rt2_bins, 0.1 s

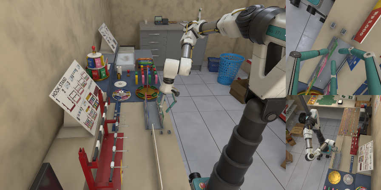R 362 -260 120, 7 0 -100, 100 0 7, 31, tips 0 -22 200, 19 11 200, -19 11 199. Base. Camera 531 526 760, -5 -83 -55, -100 6 0

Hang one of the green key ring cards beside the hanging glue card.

0 127 128 123 128 128 128 218 128 133 128 125 126 128 131 126 128 128 128 128
